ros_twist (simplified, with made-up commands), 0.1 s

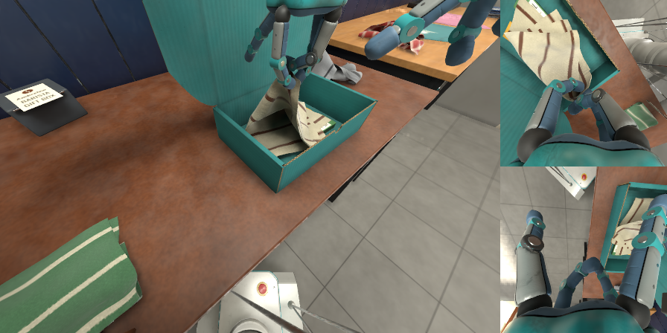R 296 -192 232, 1 -1 -100, 100 -4 1, 92, tips 0 -76 122, 96 0 109, 0 30 123, 16 0 92. L 399 -63 172, -5 -4 -100, -75 -66 7, 65, tips 0 -19 96, 8 0 120, 0 -97 107, -6 0 119. Base. Head 0 52. Camera 151 0 287, 61 0 -79, 0 -100 0

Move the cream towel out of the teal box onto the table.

right_twist: {linear: {x: 0.000, y: 0.000, z: 0.000}, angular: {x: 0.00, y: 0.00, z: 0.00}}
right_gripper: {position: 0.093}
right_thumb: {thumb_x: 0.000, thumb_y: 0.000, thumb_z: 0.000}
right_index: {index_x: 0.000, index_y: 0.000, index_z: 0.000}
right_middle: {middle_x: 0.000, middle_y: 0.000, middle_z: 0.000}
right_ring: {ring_x: 0.000, ring_y: 0.000, ring_z: 0.000}
left_twist: {linear: {x: -0.004, y: 0.023, z: 0.161}, angular: {x: -0.01, y: -0.14, z: 0.04}}
left_gripper: {position: 0.065}
left_thumb: {thumb_x: 0.000, thumb_y: 0.001, thumb_z: -0.013}
left_index: {index_x: 0.000, index_y: 0.000, index_z: 0.000}
left_middle: {middle_x: 0.000, middle_y: 0.000, middle_z: 0.000}
left_ring: {ring_x: 0.000, ring_y: 0.000, ring_z: 0.000}
cmd_vel: {linear: {x: 0.000, y: 0.000}, angular: {z: 0.00}}
head: {pan: 0.00, tilt: 0.00}
